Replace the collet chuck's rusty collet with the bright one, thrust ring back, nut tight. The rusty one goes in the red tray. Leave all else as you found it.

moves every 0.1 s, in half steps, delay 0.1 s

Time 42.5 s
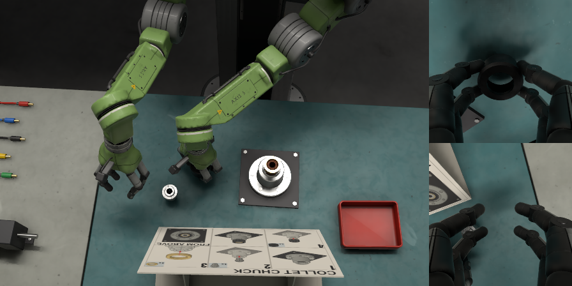C568 R437788338491594466406503533039t518472647i518527647m482527647r482473647e463752431 L482818361500600500432500573039t519528646i518472646m482473646r482527646e539746412

L502498501i502541481m502540480r502459480
Li502541481m502540481r502459480
Li502541481m502540481r502459480
L504504501i502541481m502540481r502459480
L504510501i503541481m503540481r502459480
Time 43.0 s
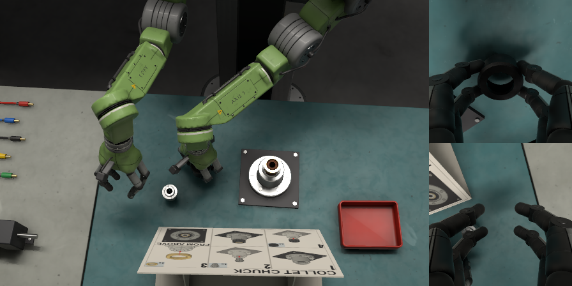C568 R437788338491594466406503533039t518472647i518527647m482527647r482473647e463752431 L482818361500600500432500573039t519528646i518472646m482473646r482527646e539746412

L504514501i503541481m503540481r503459480
L502510501i503541481m503540480r503459480
L501506502499500502500i503541481m503540480r503459480
Li503541481m503540481r503459480
Li503541481m503540481r503459480
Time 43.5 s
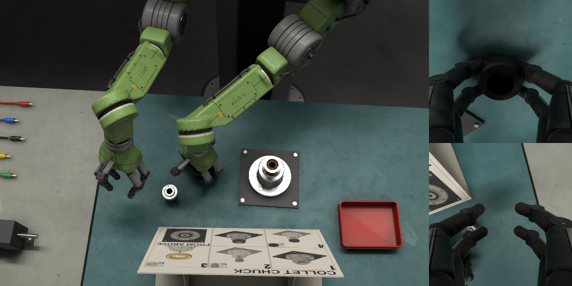C568 R437788338491594466406503533039t518472647i518527647m482527647r482473647e463752431 L482821361500600500432500573040t519528646i518472646m482473646r482527646e539747412

Lt499471488i503541481m503540481r503459480
L503500503t499478492i502532488m502532487r502468487
Lt500492498i501512497m501512497r501488497
Lt500501500i500500501m500500501r500500501
Lt500501500i500499500m500499500r500501500
Lt500501500i500499500m500499500r500501500
L501500502t500502500i500499500m500498500r500502500
L502496501t500504500i500496500m500495500r500505500
L502476501t499505500i500496500m500494500r500506500
L504456501498498501500i500496500
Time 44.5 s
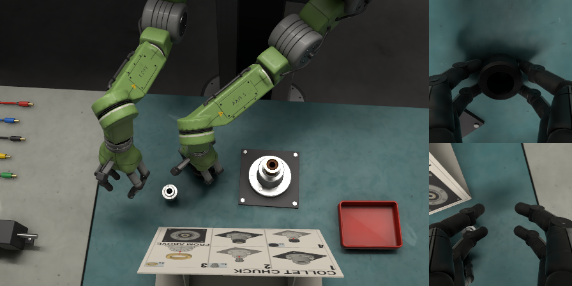C568 R437788338491594466406503533039t518472647i518527647m482527647r482473647e463752431 L482820361500600500432500574051t519534646i518467647m482467647r482533647e540747412

L506448500493494508500t499501501i500498500m500498500r500502500
R507498504500498500500 L514450496488490513500
R527500508499494502500 L527454481484484520500
R555500512501490502500 L541458468481480521500
R585502517501486502500 L559466455482476520500
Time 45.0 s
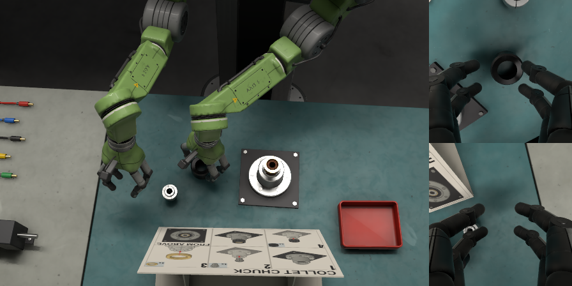C568 R440788339491593466405502531039t518472647i518527647m482527647r482473647e463752432 L485809358489599490426498567054t518535647i518465647m482465647r482535646e546746417

R603502518502480501500 L570470446482472518500
R613504521502476499500 L583476439483470514500
R615500522501476496500 L591480440487470509500
R614500524501474496500 L598484444491470503500
R612500523502474494500 L599488448496470501500
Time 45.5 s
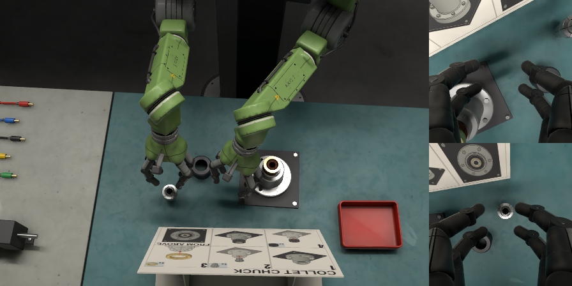C568 R467789344497594466401502513039t518472647i518527647m482527647r482473647e469753438 L505802343481595473412496547054t518535647i518465647m482465647r482535646e558748424

R612502523502472494500 L603492456498472499500
R612502523501472496500 L606494461499472498500
R612504523503472497500 L606496467497472495500e512504502
R612502523505472497500 L609496470498472493500e511506499
R613504521508470500500 L610498474498474493500e511504497
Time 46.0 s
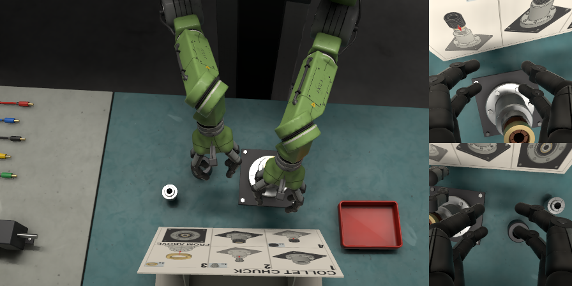C568 R499790350508595469401504486039t518472647i518527647m482527647r482473647e473754440 L535800331491594468402498522054t518535647i518465647m482465647r482535646e563748425

R611504521511470503500 L610498474499474496500e510502495
R603508518519470506500 L608500474499476498500
R592510515522472509500 L604500473499478498500
R572512511526474512500 L585500475498482499500
R552512509527478514500 L558498482500488500500
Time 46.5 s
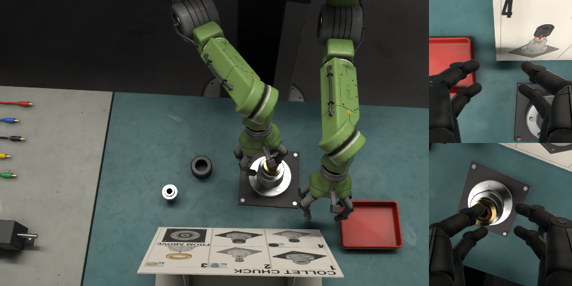C568 R522792354507599484407501464039t518472647i518527647m482527647r482473647e481750431 L560800325498594466400499503054t518535647i518465647m482465647r482535646e565749423

R530512505521484513500 L528498492500494500500
R513514504516490509500
R503520505 L499498504
R499522504
R497516503
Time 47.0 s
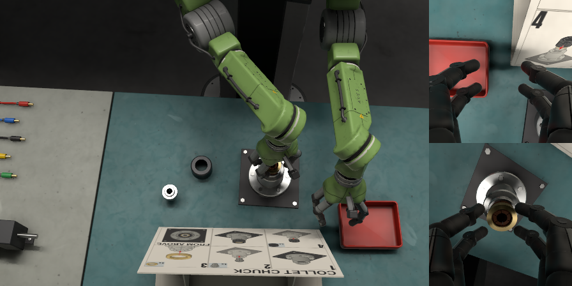C568 R528798355500600500411500455039t518472647i518527647m482527647r482473647e489745421 L566800323499594466400499499054t518535647i518465647m482465647r482535646e566748421

R498504501500500500500
hold
hold
hold
hold
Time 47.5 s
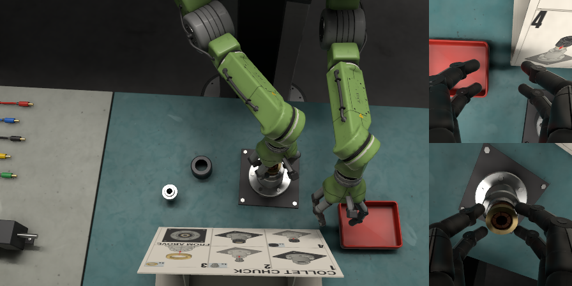C568 R528798355500600500411500455039t518472647i518527647m482527647r482473647e489745421 L566800323499594466400499499054t518535647i518465647m482465647r482535646e566748421

R497498503 L497496503
L495496503
R497498503
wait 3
Rt500505500i500495500m500495500r500505500 Lt500494500i500505500m500505500r500495500
R500498500
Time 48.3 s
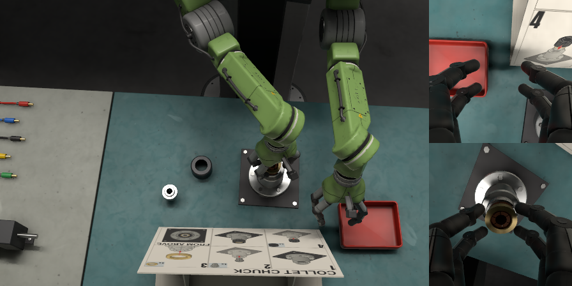C568 R528798355500600500411500455039t518472647i518527647m482527647r482473647e489745421 L565800323499594466400499499054t518535647i518465647m482465647r482535646e566748421

Rt500505500i500495500m500495500r500505500 Lt500494500i500505500m500505500r500495500
Rt500505500i500494500m500495500r500505500 Lt500496500i500505500m500505500r500495500
Rt500505500i500494500m500495500r500505500 Li500505500m500505500r500495500
Rt500499500i500499500m500494500r500505500 Lt500495499i500506499m500506499r500494499
R498500501500498500500t500503499i500494498m500494498r500506498 Lt500499500i500502500m500502500r500498500
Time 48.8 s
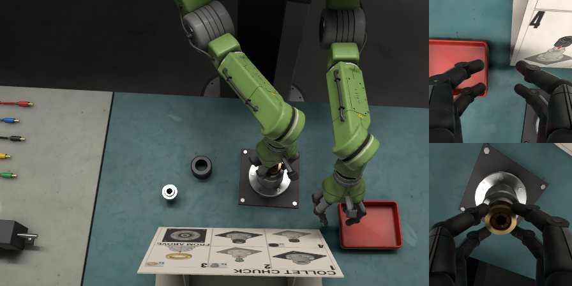C568 R528798355500600500411500455027t518479647i518521647m482521647r482479647e489745421 L565800323499594466400499499039t518527647i518472647m482472647r482528647e566748421

Rt500509497i500487495m500487495r500513495
Rt500511496i500485494m500486494r500515494
Ri500486495r500514495 Lt500501500
hold
R499496502m500488496
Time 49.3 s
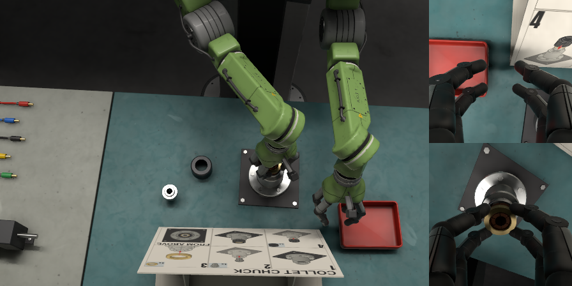C568 R528798355500600500411500454023t519480646i518520646m482519646r482481646e489745421 L565800323499594466400499499036t518526647i518474647m482474647r482526646e566748421

R499488504499500498500
R497478503497502497500 L496496505
R489474501490506493500 L482484518501504498500
R478474498480512490500 L463470533505508497500
R458476494477520487500t499510497i500485495m500486495r500515494 L438460553509514498500
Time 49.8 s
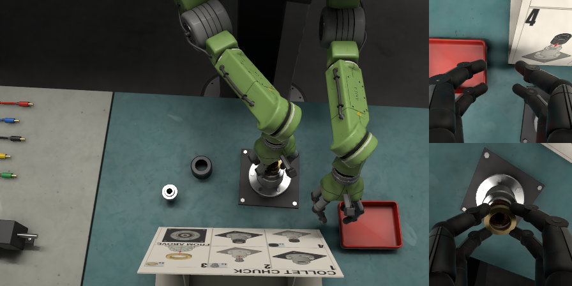C568 R527794354503600495410501456023t519480646i518520646m482519646r482481646e487745422 L563798324499594466400500501036t518526647i518474647m482474647r482526646e566748422

R439478488475526484500t499511496i500483494m500484494r500517493e476512524 L424458565511520499500e494490525
R420484482477528487500t499513495i500481493m500482493r500519492e477504522 L416466573506526500500e497502537
R404490480478530489500 L412474576502528501500e503504547
R393494482481532492500e474514530 L412484576504528501500e504500541
R388498485487532496500r500518493e481506521 L417492573510528501500e502504521
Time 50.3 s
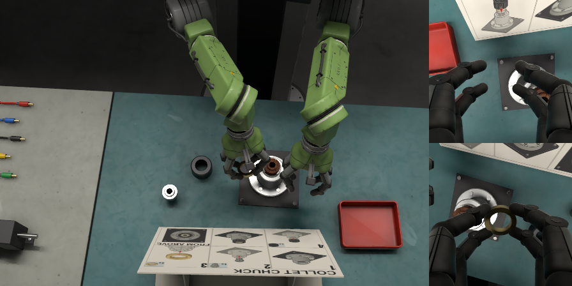C568 R505790349510596473402505481023t519481646i518519646m482519646r482481646e475751436 L541790343494596472403500523036t518526647i518474647m482474647r482526646e566747434

R387500487490532497500 L428504560520526496500e494498492
R386506491494530500500 L443516545528522492500e483494466
R384508497498530501500 L460524530533518489500e475488451
R385508501499530504500 L476528518531514488500
R385510507501530504500 L487528509522508490500
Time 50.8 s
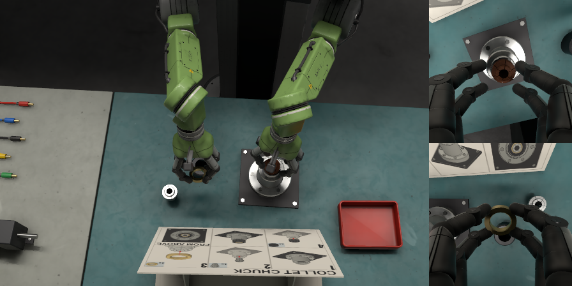C568 R479791346504594467400506506023t519481646i518519646m482519646r482481646e470752441 L528793354496600492408500539036t518526647i518474647m482474647r482526646e563746429

R386512512500528506500 L496526505512504495500
R387512516500528506500 L501526504
R390512517502528507500 L501526502
R390514517505526506500 L501518502
R387516516505526504500
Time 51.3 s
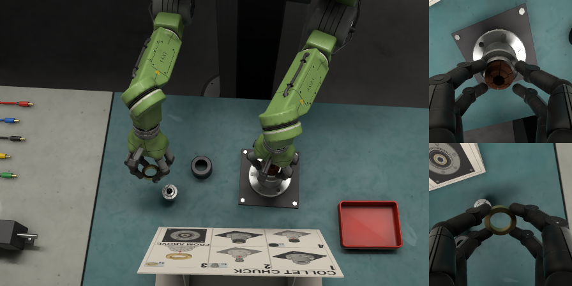C568 R449794349492594468405503530023t519481646i518519646m482519646r482481646e467753443 L527800355500600500409500542036t518526647i518474647m482474647r482526646e561746424

R387520514501524502500
R393522514497522503500
R414520510496518501500
R439514507496512501500
R470504503498506501500
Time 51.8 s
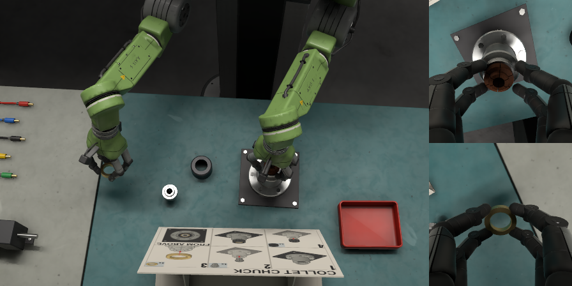C568 R423800352487594469412503547023t519481646i518519646m482519646r482481646e463754441 L527801355500600500409500541036t518526647i518474647m482474647r482526646e561746424

R491502503
hold
hold
hold
hold
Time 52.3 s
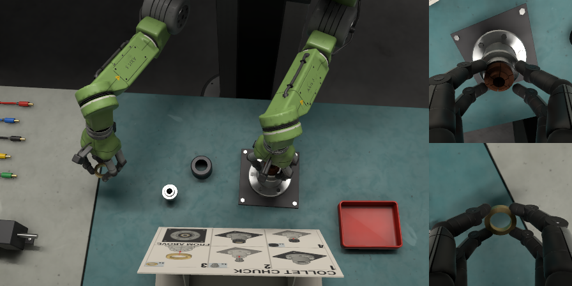C568 R420800352485594469413502549023t519481646i518519646m482519646r482481646e462754440 L527801355500600500409500541036t518526647i518474647m482474647r482526646e561746424

R504498501
L504500501
R504498501
hold
R502498501
hold
Lt500494500i500505500m500505500r500495500
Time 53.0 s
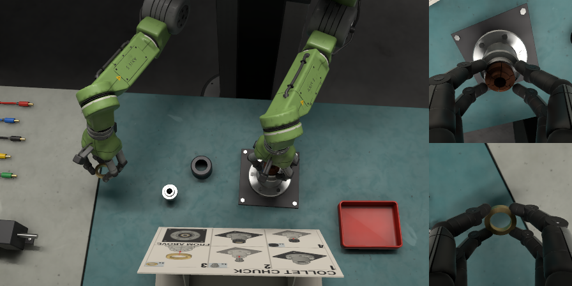C568 R421800352485594469413502549023t519481646i518519646m482519646r482481646e462754440 L528801355500600500409500541036t518526647i518474647m482474647r482526646e561746424

hold
Li500505500m500505500
Lt500494500i500505500m500505500r500495500
Lt500495500i500505500m500505500r500495500
Lt500499500i500501500m500501500
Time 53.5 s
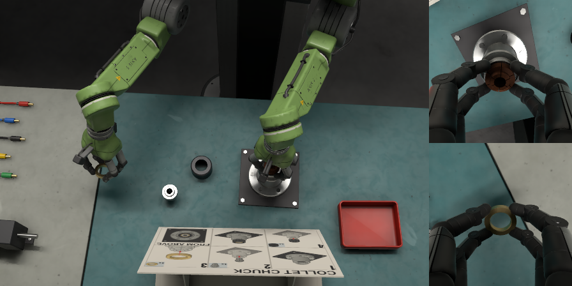C568 R421800352485594469413502549023t519481646i518519646m482519646r482481646e462754440 L528801355500600500409500542023t518519647i518479647m482479647r482520647e561746424

Lt500495498i500507498m500507498r500494498
Lt500486494i500519492m500520492r500482492
Lt500478490i500530485m500531485r500471486
Li500530486m500530486
L501490502t500481492i500529487m500529487r500472487
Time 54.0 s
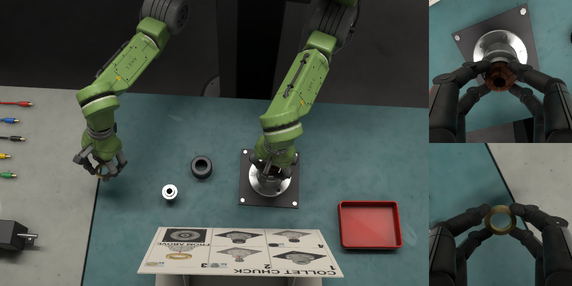C568 R421800352485594469413502549023t519481646i518519646m482519646r482481646e462754440 L528801355500600500409500542020t519516646i518480647m482480647r482519647e561746424

L501472502t499480490i500531484m500532484r500469484
L501454502t499479489i500533483m500533483r500468483
L499440502495498503500
Re499498498 L508458502491494503500i500528486m500529485r500472486e505500510
L520472496481488509500
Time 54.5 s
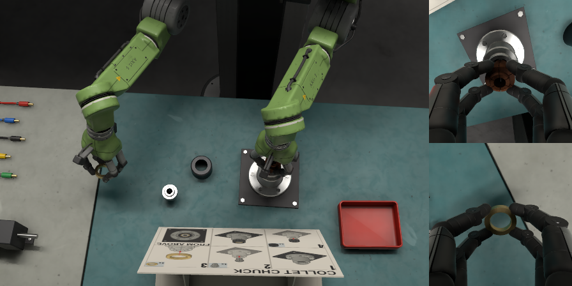C568 R421800352485594469413502549023t519481646i518519646m482519646r482481646e463754440 L528793355499600498409500541015t520514645i518483645m482483646r482516645e561743425

L540484485476484510500
L561488472476480510500
L578492463486478504500
L590498456498476499500
L596500452509474497500
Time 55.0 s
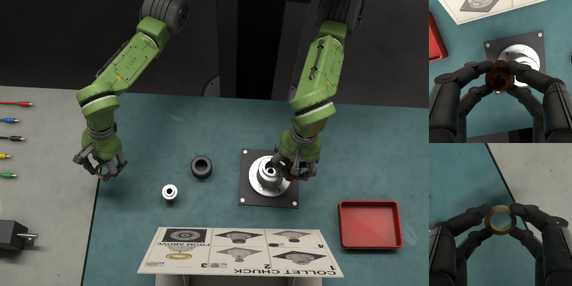C568 R421800352485594469413502549023t519481646i518519646m482519646r482481646e462754440 L541790348494598482403499526015t520514645i518483645m482483646r482516645e565747432

L597504450514474496500
L597506450507476496500
L598510452495476496500
L597514456486476498500
L594518457486476498500
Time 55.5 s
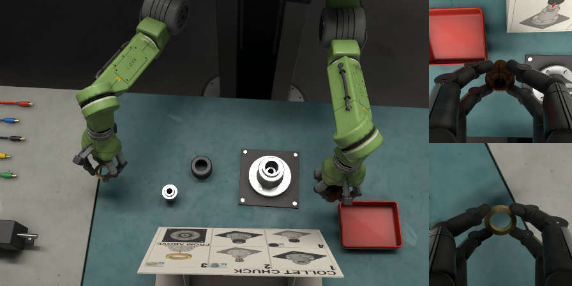C568 R421800351485594469413502549023t519481646i518519646m482519646r482481646e462754440 L566792334500599485400500504015t520514645i518483645m482483646r482516645e566746420

L592524457492474498500
L588530456501474498500
L577536460510476501500
Ri501481493m501481493r501518494 L558540467520480504500
L535536479524486505500
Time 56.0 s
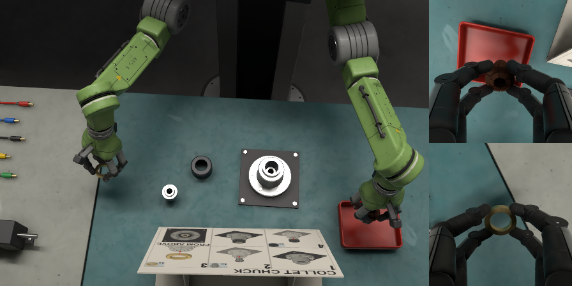C568 R421800352485594469413502549023t519481646i518519646m482519646r482481646e462754440 L589802323502599489402500481015t520514645i518483645m482483646r482516645e573746405

L517526491520492504500
L506514500512494502500
Re497514495 Le503506482
Ri501481493m501482493r501518493 L497498503
hold
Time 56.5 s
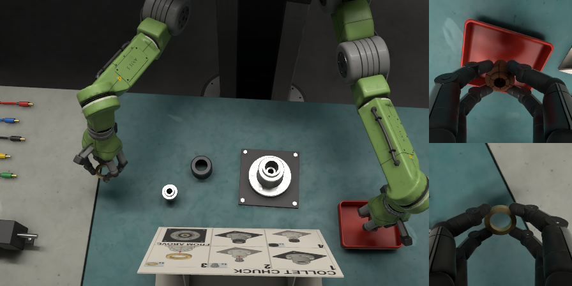C568 R421800352485594469413502549022t519481646i518519646m482518646r482481646e463755440 L592806322500600500403500476015t520514645i518483645m482483646r482516645e575744398

hold
hold
Re500486500 L499512502e502492494
L499526502e502496492
Re500492500 L499534502e502506492
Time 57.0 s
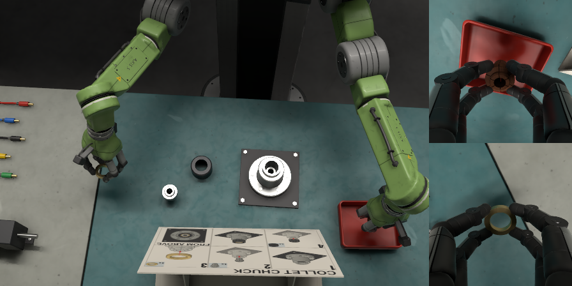C568 R421800352485594469413502549022t519481646i518519646m482518646r482481646e462755440 L592808322500600500403500476015t520514645i518483645m482483646r482516645e575744397

L500532500500500500500
L500524500
L499518502
L499510502
Ri501481493m501482493r501519493
